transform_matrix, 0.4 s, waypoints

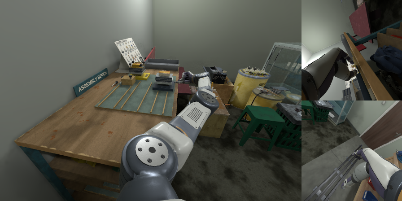R 624 1 111, 0 0 -100, 100 0 0, 96, tips 15 -12 123, 21 106 124, 4 106 125, -13 107 122, -28 104 102. L 376 931 26, -78 53 -34, -57 -82 3, 11, tips 15 -28 124, 16 -65 125, 6 -43 75, -10 -40 66, -21 -39 59. Base. Head 83 31. Camera 60 89 391, 10 85 -52, 99 -12 0
right matrix: 0.000 1.000 0.000 0.624 1.000 0.000 0.001 0.001 0.001 0.000 -1.000 0.111; gripper: 0.096; thumb: 0.015 -0.012 0.123; index: 0.021 0.106 0.124; middle: 0.004 0.106 0.125; ring: -0.013 0.107 0.122; little: -0.028 0.104 0.102
left matrix: 0.260 -0.572 -0.778 0.376 -0.221 -0.820 0.528 0.931 -0.940 0.034 -0.339 0.026; gripper: 0.011; thumb: 0.015 -0.028 0.124; index: 0.016 -0.065 0.125; middle: 0.006 -0.043 0.075; ring: -0.010 -0.040 0.066; little: -0.021 -0.039 0.059
base: 0.000 0.000 0.000
head: 1.450 0.549

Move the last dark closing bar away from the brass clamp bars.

right matrix: 0.000 1.000 -0.001 0.625 1.000 0.000 0.000 0.001 0.000 -0.001 -1.000 0.110
left matrix: 0.267 -0.590 -0.762 0.368 -0.194 -0.807 0.557 0.936 -0.944 -0.001 -0.330 0.019; index: 0.015 -0.065 0.125; middle: 0.006 -0.043 0.074; little: -0.022 -0.039 0.059
